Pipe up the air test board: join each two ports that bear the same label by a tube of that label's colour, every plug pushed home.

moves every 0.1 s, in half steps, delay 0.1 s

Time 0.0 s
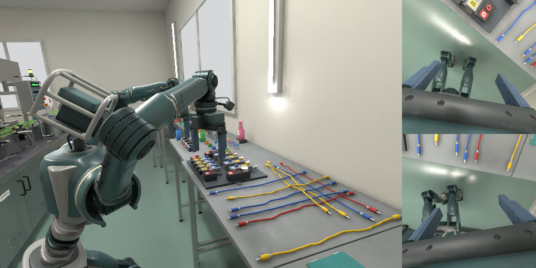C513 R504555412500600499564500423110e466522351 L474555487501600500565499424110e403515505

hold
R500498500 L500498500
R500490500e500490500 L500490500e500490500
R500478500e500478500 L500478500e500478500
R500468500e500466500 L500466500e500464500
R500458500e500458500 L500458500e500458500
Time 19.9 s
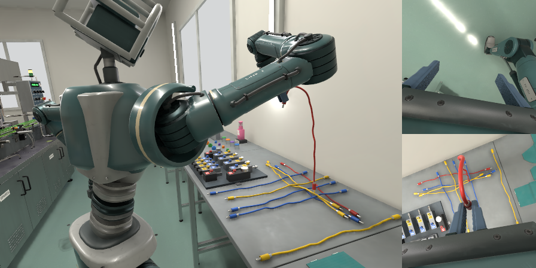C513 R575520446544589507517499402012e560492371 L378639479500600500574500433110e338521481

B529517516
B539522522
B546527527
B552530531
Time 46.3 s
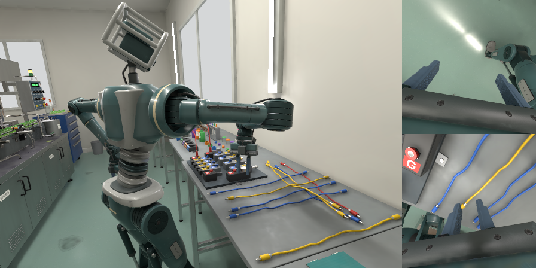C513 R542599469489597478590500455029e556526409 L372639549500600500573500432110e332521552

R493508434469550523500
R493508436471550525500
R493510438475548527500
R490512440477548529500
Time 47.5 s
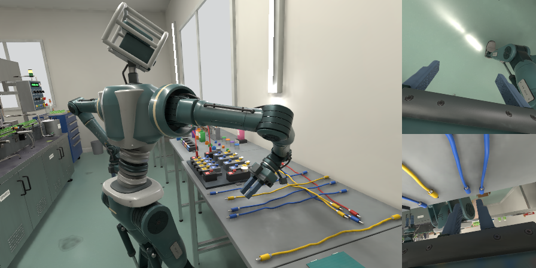C513 R536607440429567477530499405029e549529395 L372639549500600500573500432110e332521552

hold
hold
R500500504
hold
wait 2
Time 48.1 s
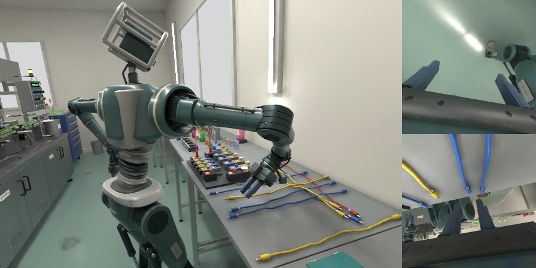C513 R536607441429567477531499405029e549529396 L372639549500600500573500432110e332521552

R488516496500498500500
R474534491500496500500
R463548486500494500500
R459554486500494500500
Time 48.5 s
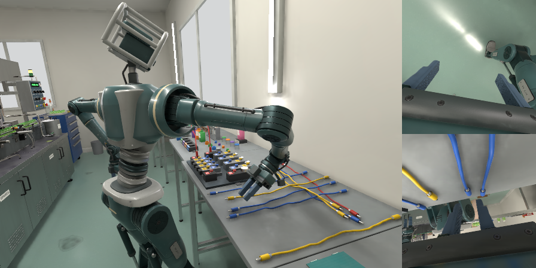C513 R534610440430567476532499405029e550530396 L372639549500600500573500432110e332521552

R462548488
R474534491
R486516495
hold
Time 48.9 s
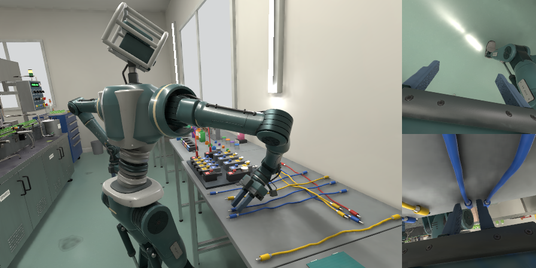C513 R527619438430567474534499406029e550533397 L372639549500600500573500432110e332521552

R496504498
hold
R496504498500500500471
hold
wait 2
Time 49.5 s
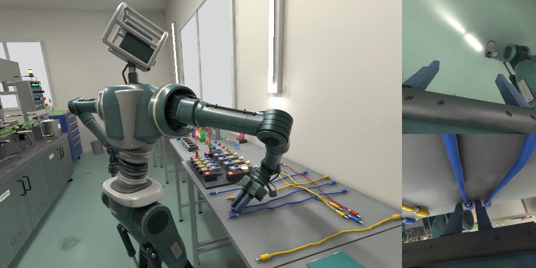C513 R526619438430567474534500406019e550533397 L372639549500600500573500432110e332521552

hold
hold
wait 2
R504470506500506498500
R511434516500514494500
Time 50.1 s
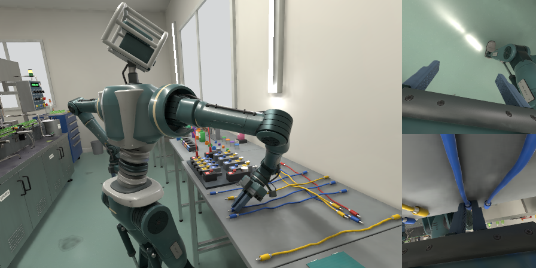C513 R526619438430567474534500406012e550533397 L372639549500600500573500432110e332521552

R525400533502524490500
R534386543502532488500
R542380552503538486500
R544382554503540484500
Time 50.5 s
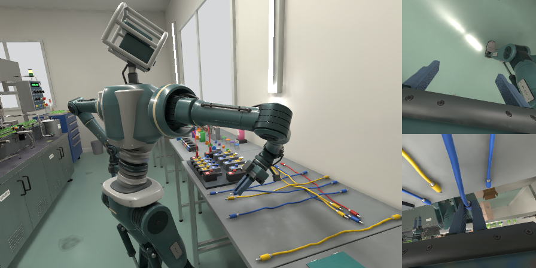C513 R531602444432572486519499402012e546526389 L372639549500600500573500432110e332521552

R548382558501544482500
R550384560499546482500
R551386562499548482500
R553390562497548482500
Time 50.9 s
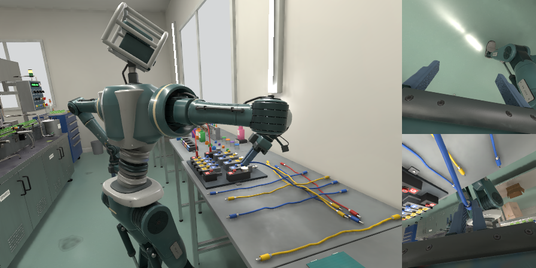C513 R540578455441580506489499401012e542522384 L372639549500600500573500432110e332521552

R555390562495548482500
R557390562493550482500e528482537 Le500500498
R557392562491550484500e530474551
R558392560489550484500
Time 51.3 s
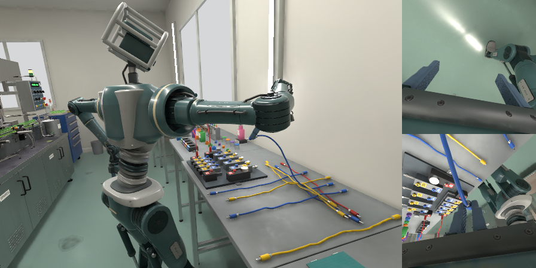C513 R552555468457588521455500411012e546520389 L372639549500600500573500432110e332521552

R558392560487552483500
R558392560485552485500
R556394558485550487500
R556390556485550487500e518432593
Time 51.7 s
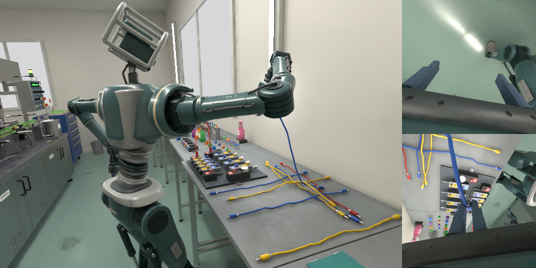C513 R564532481476594525426499433012e553513403 L372639549500600500573500432110e332521551

R552390554484548489500e504414594
R544394548488540494500e487402582
R519428517504510500500e481434523
R493472482518478507500e489486470
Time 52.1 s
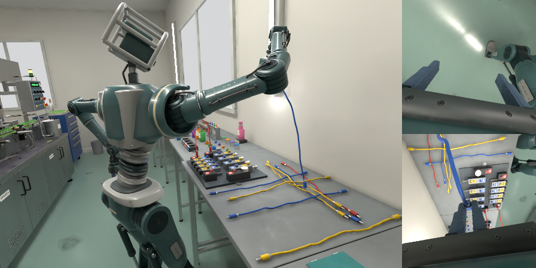C513 R575509492490597520408499461012e554496423 L372639549500600500573500432110e332521551

R478526461510462504500e500524452
R473562467492458494500e503530466
R466588503479454485500e506522496
R459596532475450479500e509512522
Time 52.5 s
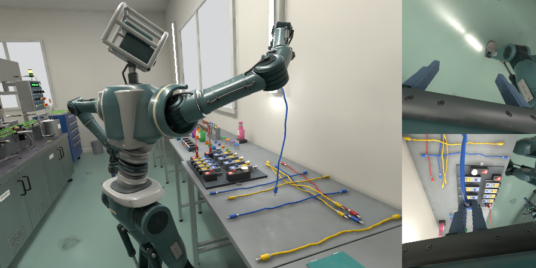C513 R572511487485596522418501443012e553496416 L372639549500600500573500432110e331521551

R458596546475448475500
R460588548477448471500
R462584550481448469500
R460582554483448467500
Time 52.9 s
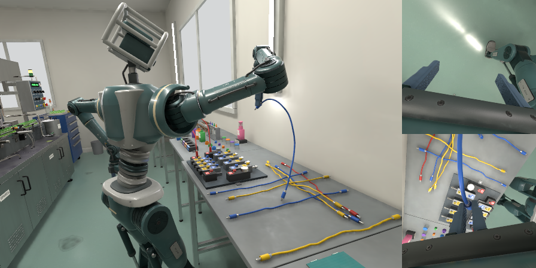C513 R563531495498600501444500417012e555498423 L372639549500600500573500432110e331521551

R460582554487448467500
R458580556491448468500e502502558
R456580558495448466500e497500562
R451582560497446464500
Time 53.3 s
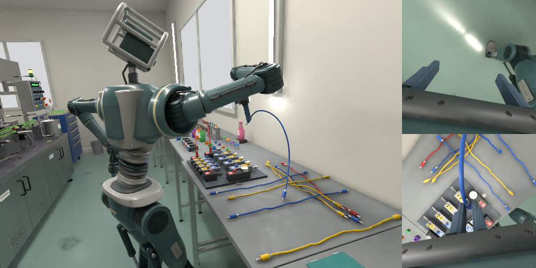C513 R555548506523597495479500402012e556499435 L372639549500600500573500432110e332521551

R449586562499446464500
R447586564503448466500e495532576
R445590568507448466500e491542582
R447594570511450468500e485548581
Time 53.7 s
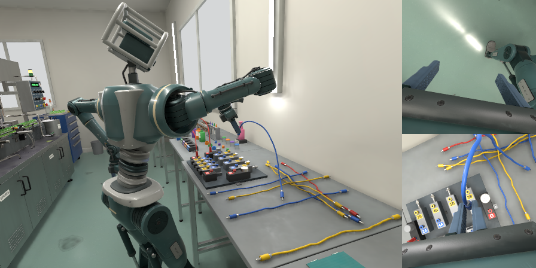C513 R544565519547588508518499402012e555503451 L372639549500600500573500432110e331521551

R457602568513454473500e483554573
R471606563511460476500e481560565
R492592544509476486500e488556540
R505572524504488494500e493544520
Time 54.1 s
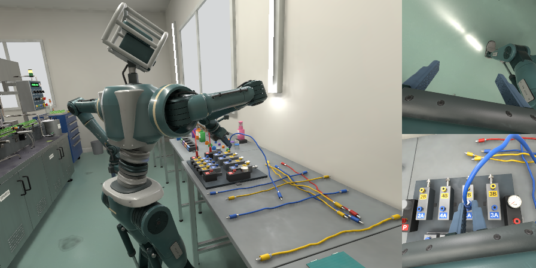C513 R535586533557576531549499413012e552514466 L372639549500600500573500432110e331521551

R510540510
hold
R504500500
hold
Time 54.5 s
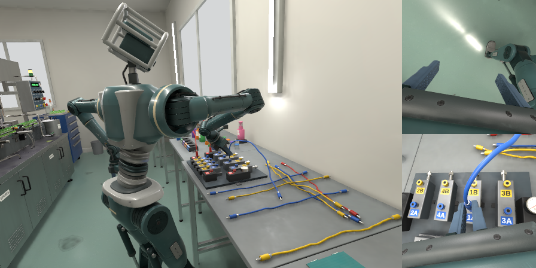C513 R535596536557574536554499416012e551520469 L372639549500600500573500432110e331521551

hold
hold
hold
R500500500500500498500
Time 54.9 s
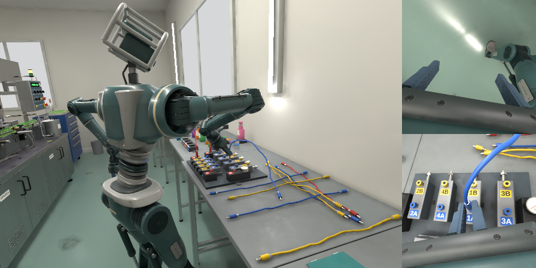C513 R536596536557574536554499416012e551520469 L372639549500600500573500432110e331521551

R500502500
R500510498500500498500
R500514498
R500514498
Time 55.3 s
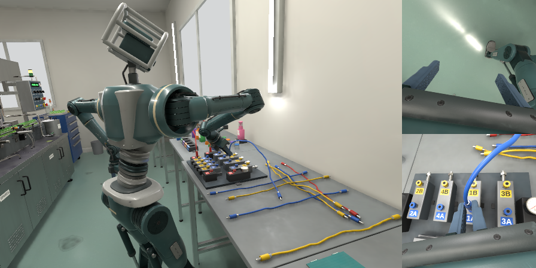C513 R536597536558573536554499416012e551521469 L372639549500600500573500432110e331521551

R500510500
R502506502
R504504502
R500508500
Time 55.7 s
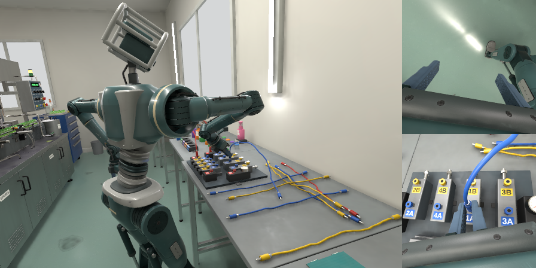C513 R536599536558573536554499416012e550522470 L372639549500600500573500432110e331521551

R500512498
R500510500
hold
hold
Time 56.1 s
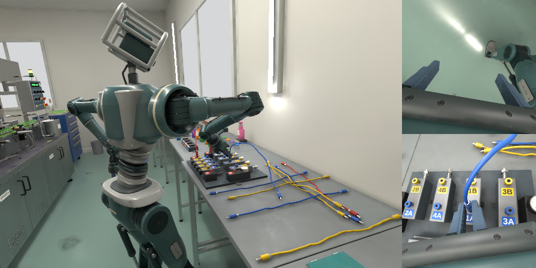C513 R536600536558573536554499416012e550523470 L372639549500600500573500432110e331521551

R500514500
R500522500
R500528500
R500534498e496516506
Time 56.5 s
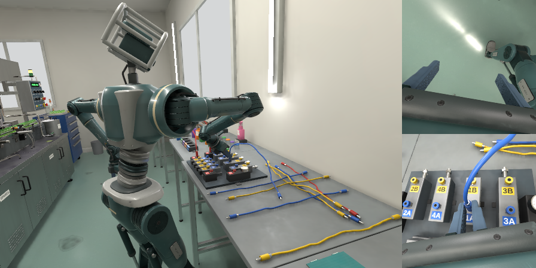C513 R536601536559572536554499416012e550524470 L372639549500600500573500432110e331521551

R502534498e496512506
R502524500
R500510498
R500498498
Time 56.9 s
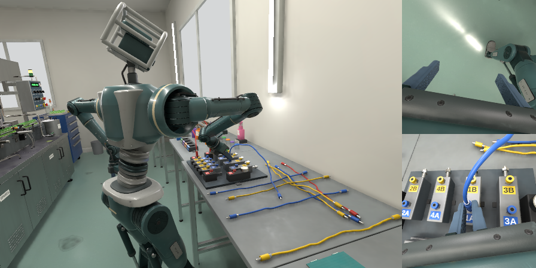C513 R536602536560571537554499416012e550525471 L372639549500600500573500432110e332521551

R500496498
hold
hold
hold
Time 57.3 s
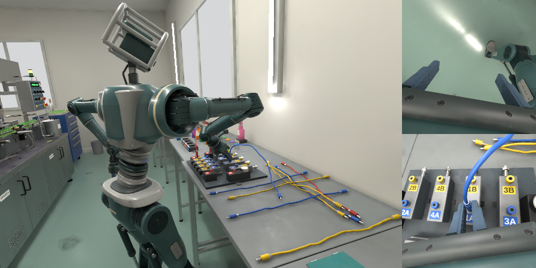C513 R536602536558573536554499416012e550524470 L372639549500600500573500432110e331521551

R500496500500502500511
hold
hold
hold
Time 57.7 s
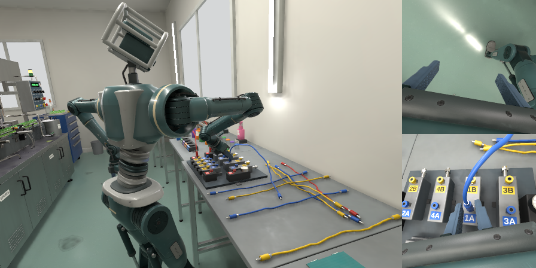C513 R536602536558573536553499415023e550524470 L372639549500600500573500432110e331521551

R496496498
R481472487498498500500
R467450473496496504500
R470450457487486517503e520448457
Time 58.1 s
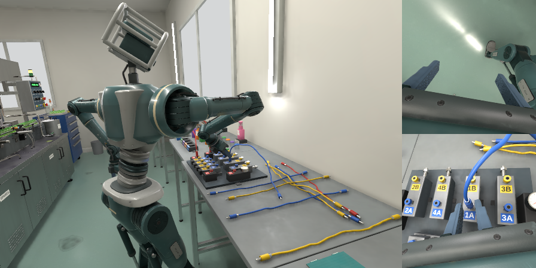C513 R533598534557574536554499416023e550523470 L372639549500600500573500432110e331521551

R482466443477476533504e531446421
R501488438468468541500
R517508437464466541500
R535518431462464538500
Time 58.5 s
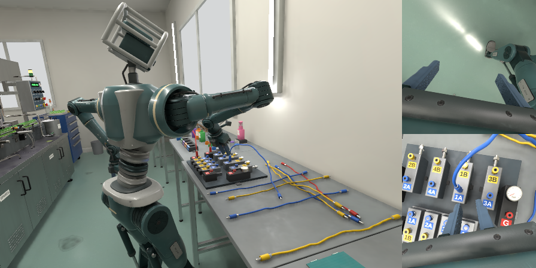C513 R531593523533590529568498427027e556513456 L372639549500600500573500432110e332521551

R547518424461462534500
R564512411461458530500
R576510399459458528500
R584508395457460524500e500498452
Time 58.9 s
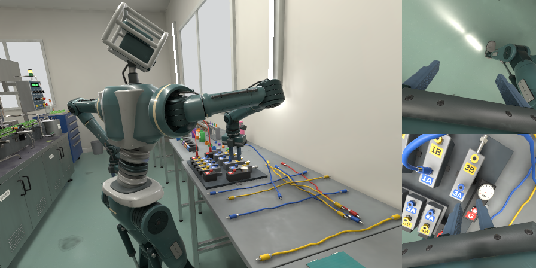C513 R542596506506600507586499449027e559512437 L372639549500600500573500432110e332521551

R586506395453460522500
R588504402449460518500
R588506404447462514500e503522518
R590512406446464510500
